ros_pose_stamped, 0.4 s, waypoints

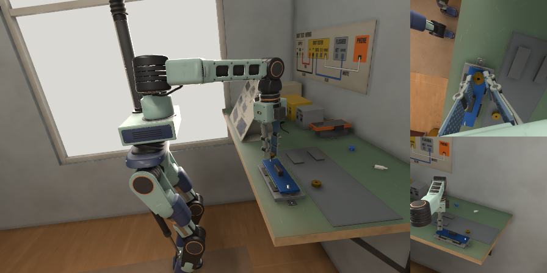R 439 -236 72, 0 0 -100, 86 50 0, 25. Base. Camera 232 -957 436, -2 93 -36, 99 -3 -12
pose: {position: {x: 0.4388, y: -0.2358, z: 0.0724}, orientation: {x: 0.499, y: 0.867, z: 0.002, w: 0.001}}
gripper: {position: 0.0250}
base: {forward: 0.0000, left: 0.0000, turn_left: 0.000}

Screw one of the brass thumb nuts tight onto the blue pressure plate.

pose: {position: {x: 0.4387, y: -0.2361, z: 0.0687}, orientation: {x: 0.499, y: 0.866, z: 0.002, w: 0.001}}
gripper: {position: 0.0170}
base: {forward: -0.0001, left: 0.0000, turn_left: 0.000}
